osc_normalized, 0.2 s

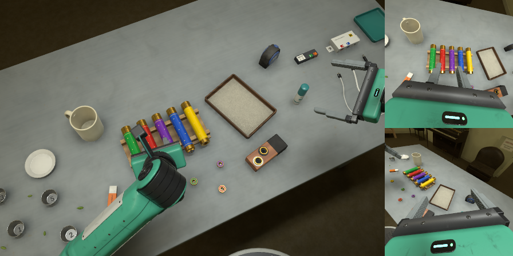R 540 -218 287, 70 57 -43, 71 -61 35, 110. L 559 207 200, 67 -6 -74, -2 -100 7, 39. Camera 248 219 965, 39 -13 -91, -31 -95 0

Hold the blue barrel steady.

[0.000, 0.001, 0.000, 0.000, 0.000, 0.000, -1.00, 0.086, -0.217, -0.147, 0.029, 0.070, 0.064, 0.29]
